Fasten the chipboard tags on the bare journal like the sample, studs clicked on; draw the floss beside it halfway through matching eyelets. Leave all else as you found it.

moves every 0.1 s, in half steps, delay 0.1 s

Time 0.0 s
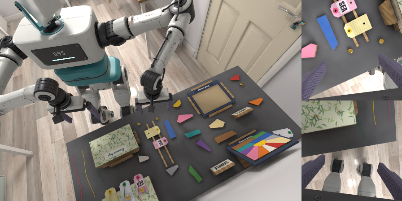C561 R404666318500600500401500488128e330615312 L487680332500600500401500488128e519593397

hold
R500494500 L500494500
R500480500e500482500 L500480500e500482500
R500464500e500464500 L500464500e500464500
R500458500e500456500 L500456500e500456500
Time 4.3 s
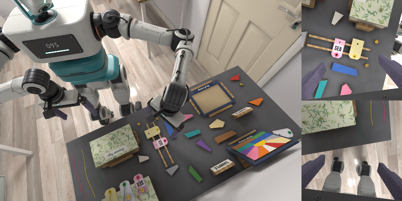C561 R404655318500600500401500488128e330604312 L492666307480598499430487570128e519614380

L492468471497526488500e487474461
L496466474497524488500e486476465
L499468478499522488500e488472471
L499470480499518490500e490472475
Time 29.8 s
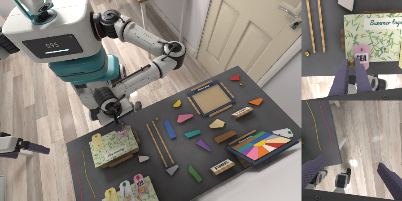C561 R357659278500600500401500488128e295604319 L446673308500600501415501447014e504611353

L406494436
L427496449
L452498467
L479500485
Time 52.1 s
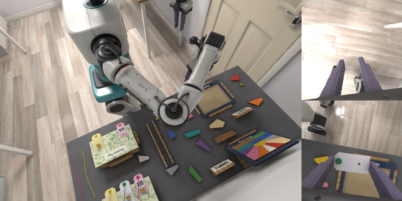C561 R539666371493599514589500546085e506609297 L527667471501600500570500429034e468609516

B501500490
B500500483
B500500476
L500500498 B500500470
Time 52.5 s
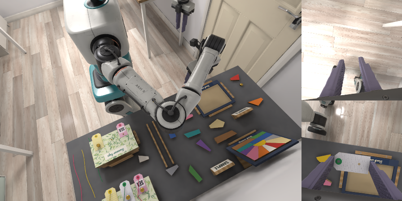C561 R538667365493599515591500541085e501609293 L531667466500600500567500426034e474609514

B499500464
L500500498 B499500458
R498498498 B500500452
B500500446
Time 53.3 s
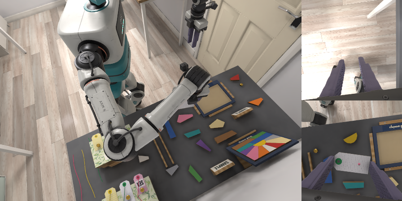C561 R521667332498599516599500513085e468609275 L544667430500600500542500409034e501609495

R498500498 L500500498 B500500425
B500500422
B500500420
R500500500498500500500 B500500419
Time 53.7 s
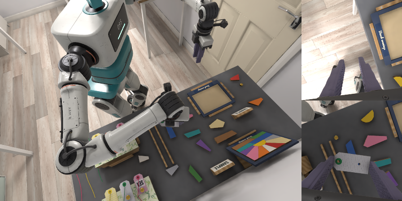C561 R498667307502599516599500487085e428609266 L546667396500600500517500401034e524609467

B500500418
B500500418
B500500418
B500500418
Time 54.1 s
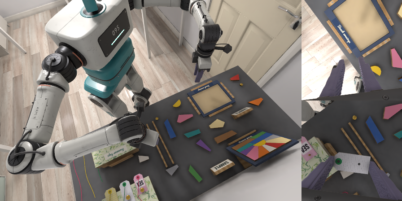C561 R475667292506599514594500465085e402609267 L541667368500600500495500400034e534609446

B500500419
B500500421
B500500423
B500500426
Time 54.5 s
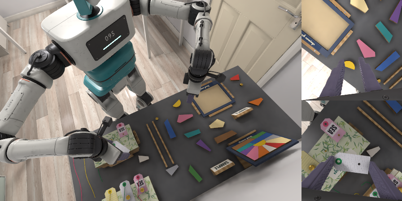C561 R442667281510599512580500441085e361609279 L527667336500600500467500405034e541609409

B500500430
B500500434
R502500500 B500500438
B500500442
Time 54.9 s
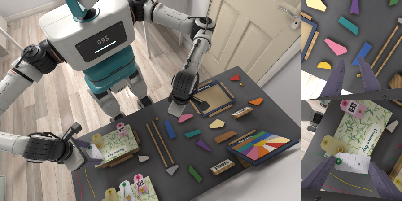C561 R416667279512599510566500425085e336609293 L510667315500600500449500414034e539609383

B500500447
B500500453
L502500500 B500500460
B500500466
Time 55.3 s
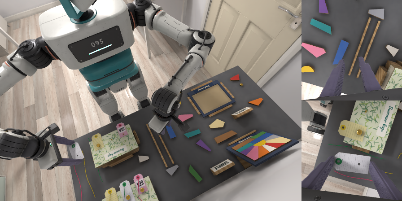C561 R397667280513599508555500416085e321609307 L496667302500600500436500423034e535609366

R502500500 B500500472
B500500478
L502500502 B500500485
R502500500 B500500492
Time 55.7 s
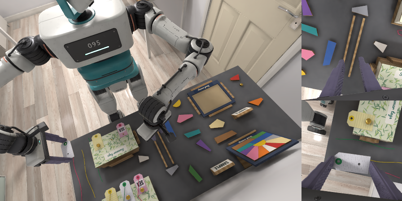C561 R390667282514599507549500413085e315609313 L489667297500600500431500427034e532609359

hold
hold
hold
hold
R510502505 L515502509
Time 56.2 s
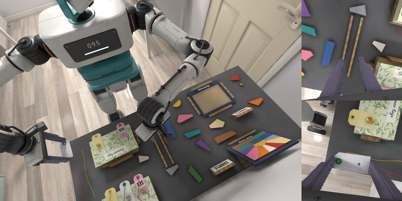C561 R389667282513599507548500412085e314609314 L488667297500600500431500428034e532609358

R521504509 L535506522
R537506514500502500500 L560510538500502500500
R551506519500504500500 L581514551500504500500
R557508522500504500500 L594516560500504500500
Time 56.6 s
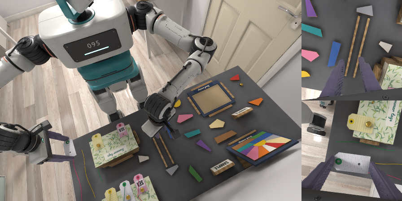C561 R395668285514599507547500412085e318610310 L498669303500600500430500428034e541611368

R559508524500504500500 L598516565502504500500
R561508524 L598516565502504500500e548500589
R561510524502504498500 L598514565502504500500e542496593
R559510524 L600516565502504500500e534496592
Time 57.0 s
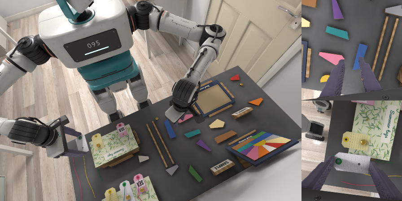C561 R408669290514599507545500411085e328612304 L520672318500600500428500431034e552612388

R553508522500504500500 L600516563500504500500e526496590
R541504517 L600516563e520492590
R525502510 L598516565500504498500
R512502505 L598514565502504498500
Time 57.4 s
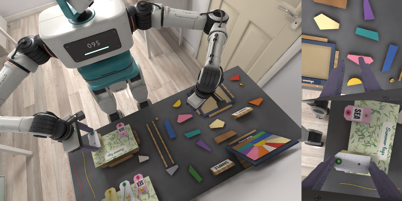C561 R418671294514599507543500410085e334613301 L539675330499600499426499432034e556611404

L598516563502504500500
L598516563500504500500
L600516565
L600516565500504498500
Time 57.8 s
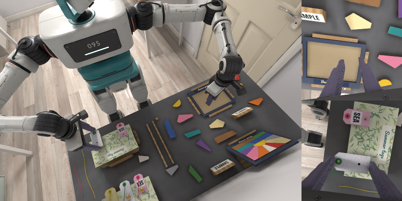C561 R419671295514599507543500410085e335614300 L561679345499600500424499435034e557609420

L600516563
L600516563500504498500
L598516563500504500500
L598516563500504500500
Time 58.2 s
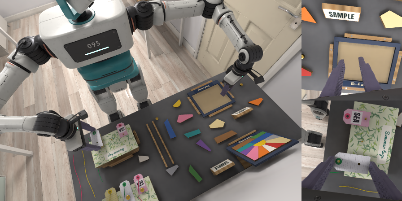C561 R419671295514599507543500410085e335614300 L586683361499600500422499437034e555608430

L598518563502504498500
L592522560502504498500
L583526554500504498500
L562524538
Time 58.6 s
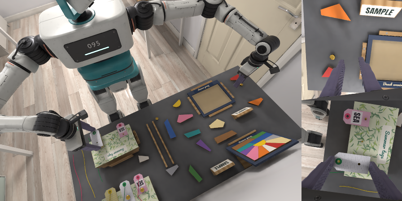C561 R419671295514599507543500410085e335614300 L606687375499600500421499439034e556610428

L539518523e503500484
L519508509
hold
hold
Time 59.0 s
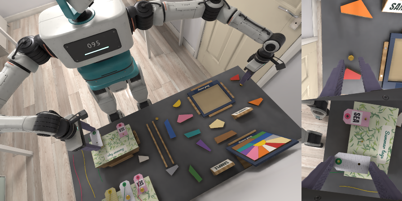C561 R419671295514599507543500410085e335613300 L614690380499600500420499440034e556610426

hold
R510502503
R522504507
R535508512500502500500 L500502500
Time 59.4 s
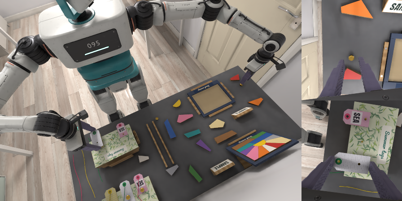C561 R421672295514599507543500410085e337614299 L614690379500600500420500440034e556610426

R543510517
R545510517
R541512515
R527514512
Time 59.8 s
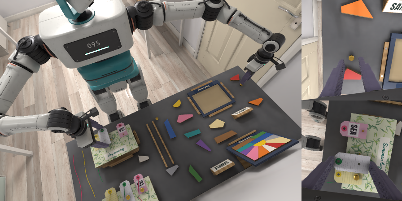C561 R429673299514599507542500409085e344615297 L614690380500600500420500440034e556610426

R514516505
R506518502
R502518500
R500514500
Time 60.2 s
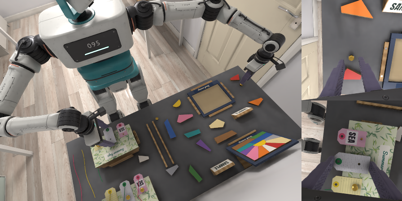C561 R433677300514599507542500409085e348617296 L614690379500600500420500440034e556610426

R498512500
R500514500 L500500500
R500508500
R500504500
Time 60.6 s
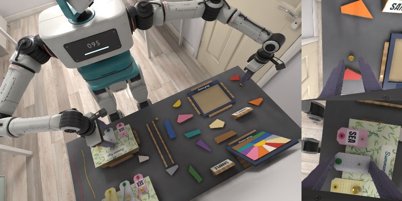C561 R433680300514599507542500409085e348619297 L614690379500600500420500440034e556610426

hold
hold
R500502500502500500507
hold
hold
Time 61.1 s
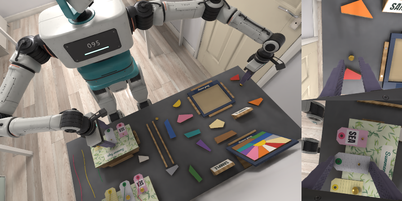C561 R433680300514599507542500409085e348619297 L614690380500600500420500440034e556610426

R500502500500500500500
hold
hold
hold
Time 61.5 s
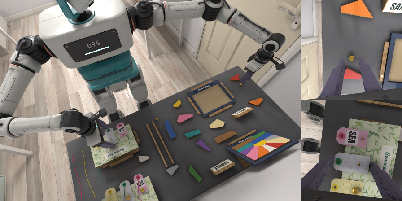C561 R433680300515599506542500409092e348619297 L614690380500600500420500440034e556610426

hold
R498490498498500506500
R498478500495500512480
R512466507493496518500e553464483
R529462516493492520461e575466483
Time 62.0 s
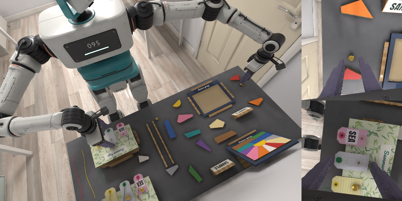C561 R433677300509600504542500409092e350617296 L614690379500600500420500440034e556610426

R558472528493488514500e597480488
R584486540498484506460e605488495
R597496547500480502463
R603500551500478500500
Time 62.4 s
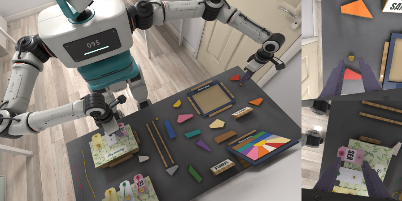C561 R447672307500600500552501414041e370611293 L614690379500600500420500440034e556609426

R601510551500480498500
R597522549500480498500
R593540546498480498500
R589554544498482498500
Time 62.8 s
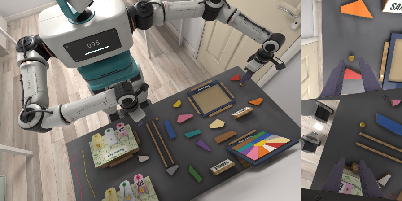C561 R469675319499600501565501424034e394612298 L614690379500600500420500440034e556610426

R583560542500484498500
R574558537500486498500
R554544526500488498500
R537530516500492496500
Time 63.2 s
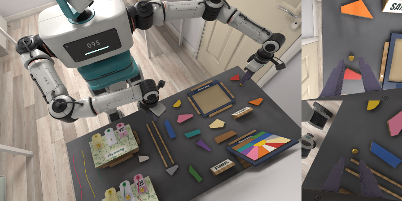C561 R486687328499600500573501432034e412617308 L614690379500600500420500440034e556610426

R518516505
R504504500
hold
hold
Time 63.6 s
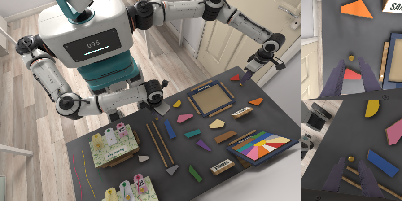C561 R489690329500600500575500434034e416619312 L614690379500600500420500440034e556610426

R500510500500500500494
R498522500500500500493
R498534500
R498540500
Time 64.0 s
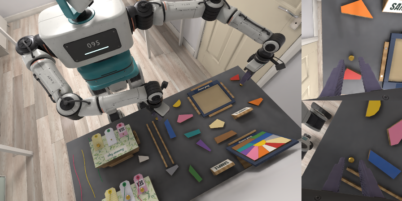C561 R489694329500600500575500434026e416621312 L614690380500600500420500440034e556610426

R498536500
R500526498498500500500
R500518500
R500510502
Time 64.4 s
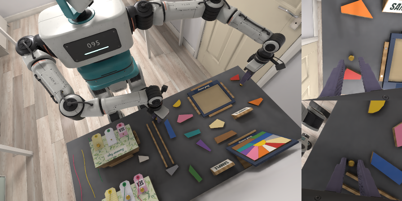C561 R489700329500600500575500434027e416624313 L614690379500600500420500440034e556610426

R500504500
hold
R500504500500500500473
hold
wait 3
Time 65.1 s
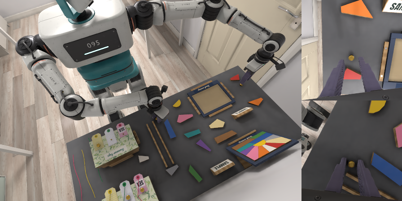C561 R489701329500600500575500434021e416624313 L614690380500600500420500440034e556610426

hold
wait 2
R498490498500498500500
R492474493500492500500
R473448486500476500500
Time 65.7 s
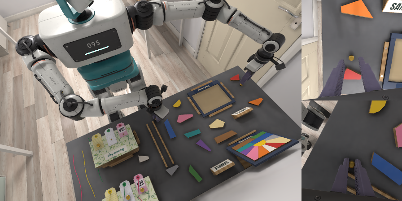C561 R488698329500600499577499436014e415623312 L614690379500600500420500440034e556610426

R451430477500460500500
R434422466502444500500
R421422459502432502500
R413430456500426502500
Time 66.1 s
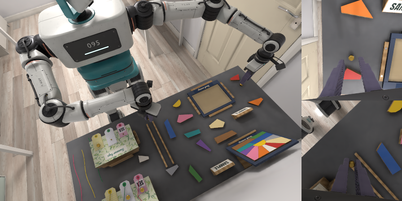C561 R477684323501600500594499465014e406616304 L614690379500600500420500440034e556610426

R411442456500422502500
R407462454502418502500
R403478451502416502500
R403488451500418502500
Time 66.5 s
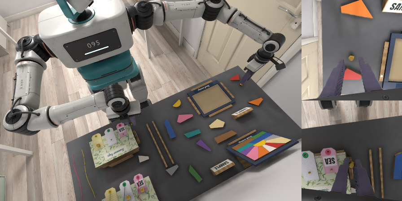C561 R454673311501600500595499532014e380608294 L614690379500600500420500440034e556610426

R411490454500422502500
R432494465500438502500
R455496479500460502500
R479498491500480502500
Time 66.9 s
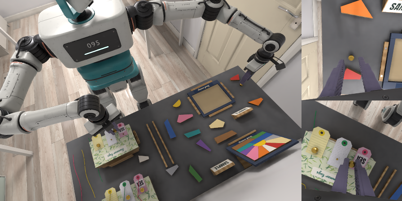C561 R440671304500600500572500569014e366607293 L614690379500600500420500440034e556610426

hold
hold
hold
R495506490
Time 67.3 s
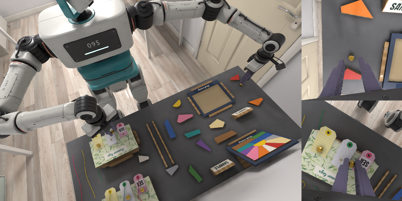C561 R438671303500600500569500573014e364607293 L614690379500600500420500440034e556610426

R489514481
R486520473
R484524471500500498500
R489524479
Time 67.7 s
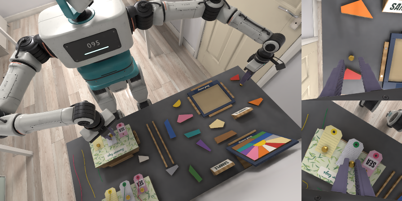C561 R435675298500600500569500573014e360609293 L614690379500600500420500440034e556610426

R495520488
R498516496
R500516500
R500512500
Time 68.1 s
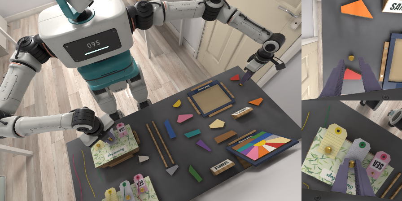C561 R435679296500600500569500573014e359611294 L614690380500600500420500440034e556610426

R500508500
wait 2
R500504500500500500510
R500504500500500500509
hold
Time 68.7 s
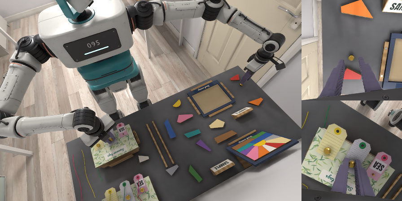C561 R434680296500600500569500573016e359611294 L614690380500600500420500440034e556610426

hold
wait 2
R502496500
R502488500
R500480500
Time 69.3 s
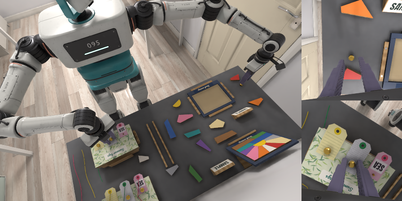C561 R435680296500600500569500573023e359611294 L614690379500600500420500440034e556610426

R500480500
R500484500
hold
hold
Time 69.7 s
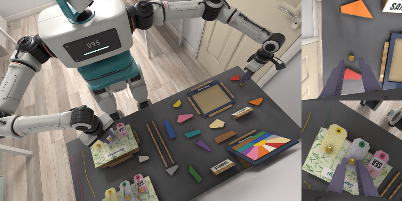C561 R435676296500600500569500573023e359609293 L614690379500600500420500440034e556610426

R500500500500500500477
hold
hold
hold
hold
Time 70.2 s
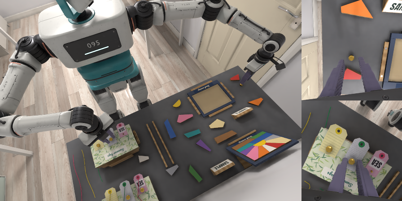C561 R435676296500600500569500573000e359609293 L614690379500600500420500440034e556610426

hold
hold
R500504500
R500508500
R500512500
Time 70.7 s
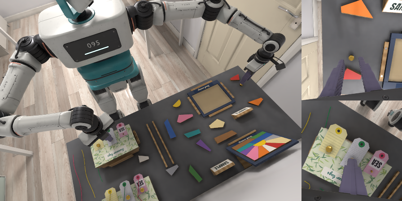C561 R435676296500600500569500573000e359610293 L614690380500600500420500440034e556610426

R500514500
R500520500
R500528500
R500532500
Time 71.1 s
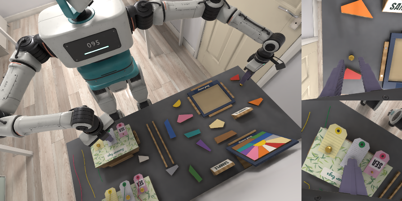C561 R435677296501600499569500573000e359610294 L614690380500600500420500440034e556609426

R498538500
hold
hold
R500528500 L502512496502500500494
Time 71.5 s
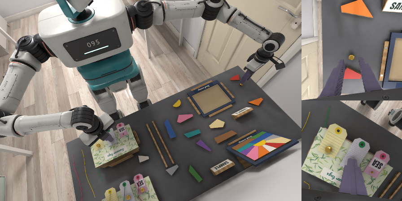C561 R435677296501600499569500573000e359610294 L613690380500600500420500440034e556609426

R498518500 L502522498502500500493
R498500498502498500500 L500534498
R494480496500490500510 L500540500
R485468485500472500508 L500534500
